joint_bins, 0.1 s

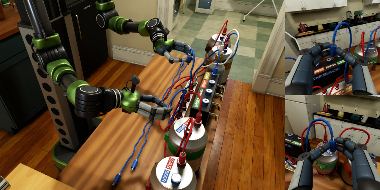R joints 32 5 96 73 -90 8, 625 -317 284, 95 25 -19, 29 -93 23, 11, tips 0 -13 142, 12 16 146, -12 15 146. L joints -19 -3 105 61 -46 23, 614 -33 314, 94 -32 -8, -33 -92 -22, 11, tips 0 15 142, 12 -13 146, -12 -13 146. Torso joints 745. Base. Camera 760 -804 747, -31 71 -63, 92 40 0

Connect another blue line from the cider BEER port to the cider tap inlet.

126 133 116 139 134 121 0 128 128 128 128 128 128 128 128 128 125 139 105 153 138 105 0 128 128 128 128 128 128 128 128 128 128 128 128 128
